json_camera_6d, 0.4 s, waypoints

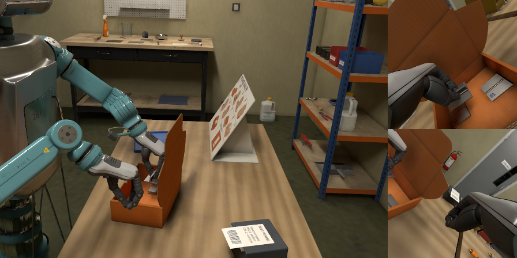R -160 178 860, 11 92 38, 99 -11 0, 0, tips 14 42 124, 22 52 125, 4 51 125. L -122 140 1117, -4 92 38, -98 -11 17, 0, tips 15 -37 124, 21 -50 125, 4 -52 125. Base. Camera 657, 4 -93 -38
{"right": {"position": [-0.160, 0.178, 0.860], "rotation": [-0.045, -0.381, 0.923, 0.993, -0.115, 0.001], "gripper": 0.000, "thumb": [0.014, 0.042, 0.124], "index": [0.022, 0.052, 0.125], "middle": [0.004, 0.051, 0.125]}, "left": {"position": [-0.122, 0.140, 1.117], "rotation": [-0.203, 0.364, -0.909, -0.978, -0.111, 0.174], "gripper": 0.000, "thumb": [0.015, -0.037, 0.124], "index": [0.021, -0.050, 0.125], "middle": [0.004, -0.052, 0.125]}, "base": [0.000, 0.000, 0.000]}

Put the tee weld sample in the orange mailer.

{"right": {"position": [-0.160, 0.178, 0.861], "rotation": [-0.045, -0.382, 0.923, 0.993, -0.115, 0.001], "gripper": 0.000, "thumb": [0.015, 0.045, 0.122], "index": [0.021, 0.049, 0.124], "middle": [0.004, 0.051, 0.124]}, "left": {"position": [-0.124, 0.200, 1.127], "rotation": [-0.189, 0.359, -0.914, -0.981, -0.101, 0.163], "gripper": 0.000, "thumb": [0.020, -0.067, 0.110], "index": [0.019, -0.031, 0.116], "middle": [0.005, -0.043, 0.120]}, "base": [0.000, 0.000, 0.000]}
